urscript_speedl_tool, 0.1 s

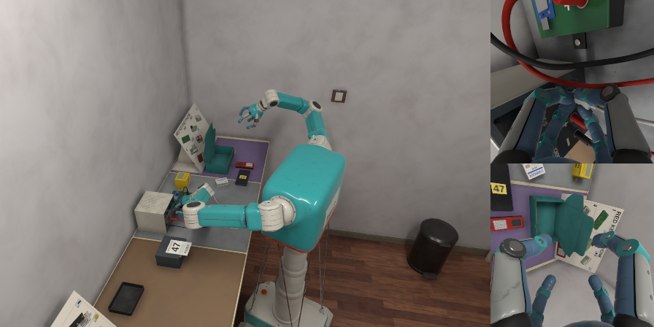R 14 929 1685, -64 74 22, -47 -60 65, 69, tips 0 -42 123, 41 0 123, 0 41 123, -41 0 123. L -323 1261 1324, -71 70 13, 65 57 50, 4, tips 0 13 121, 6 0 118, 0 -4 117, -19 0 123. Base. Camera 1319, 1 59 81, 100 -2 0

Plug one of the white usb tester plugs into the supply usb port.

speedl(in_tool([0.000, 0.000, 0.000, 0.00, 0.00, 0.00]), a=5) # right
rq_move(114) # right
set_thumb([0.000, 0.000, 0.000]) # right
set_index([0.000, 0.000, 0.000]) # right
set_middle([0.000, 0.000, 0.000]) # right
set_ring([0.000, 0.000, 0.000]) # right
speedl(in_tool([-0.014, -0.005, -0.003, 0.09, 0.07, 0.00]), a=5) # left
rq_move(255) # left
set_thumb([0.000, 0.000, 0.000]) # left
set_index([0.000, 0.000, 0.000]) # left
set_middle([0.000, 0.000, 0.000]) # left
set_ring([0.000, 0.000, 0.000]) # left
set_base([0.000, 0.000, 0.00])
